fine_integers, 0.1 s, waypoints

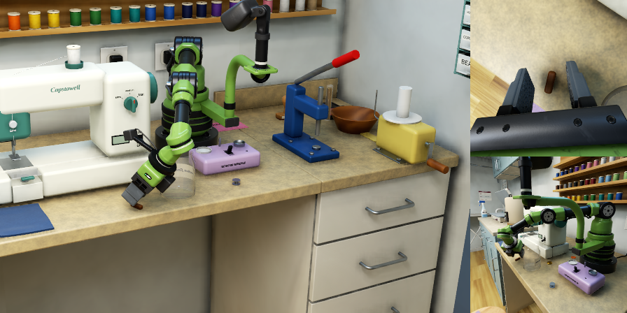R 282 317 38, 42 -45 -79, -73 -68 0, 45. Camera 904 1867 781, -46 -81 -36, -88 48 4
28192,31658,3756,25256,-10959,8613,4453

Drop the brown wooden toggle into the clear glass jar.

28544,31303,2256,25312,-10937,8596,4453
